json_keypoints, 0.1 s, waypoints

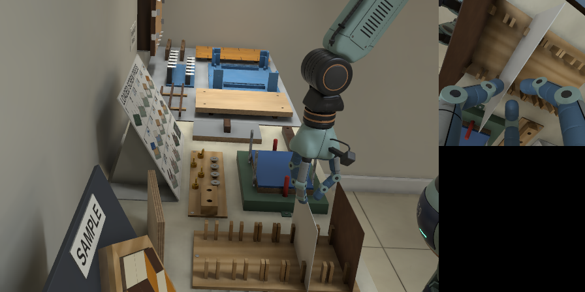R 383 145 160, 1 0 -100, 99 15 1, 23, tips 0 -20 146, 17 10 146, -17 10 146. Base. Camera 473 1139 671, 9 -91 -40, -99 -12 7
{"arm": {"points": [382.1, 144.9, 280.4, 361.6, 141.6, 160.2, 404.5, 148.0, 160.6], "thumb": [0.0, -19.7, 146.4], "index": [17.0, 10.2, 146.1], "middle": [-16.9, 9.8, 146.2]}, "base": [0.0, 0.0, 0.000]}

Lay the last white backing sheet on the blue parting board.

{"arm": {"points": [382.0, 142.2, 253.9, 361.7, 139.4, 133.7, 404.2, 145.8, 134.0], "thumb": [0.0, -20.0, 146.1], "index": [17.1, 10.2, 146.1], "middle": [-17.0, 9.8, 146.2]}, "base": [-0.2, -0.2, 0.000]}
